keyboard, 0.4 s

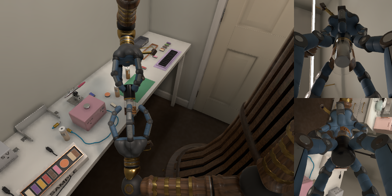R -58 487 524, 8 57 -82, -74 -52 -43, 38, tips 0 -28 177, 29 0 178, 0 30 179, -29 0 178. L -51 538 454, -6 -58 81, -1 81 58, 63, tips 0 41 179, 41 0 179, 0 -41 179, -42 0 178. Base. Camera 1548, 2 72 69, 100 -3 0

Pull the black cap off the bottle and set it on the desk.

R> x15 L> x7 thumb 0 -4 0 index -5 0 0 middle 0 5 0 ring 4 0 0
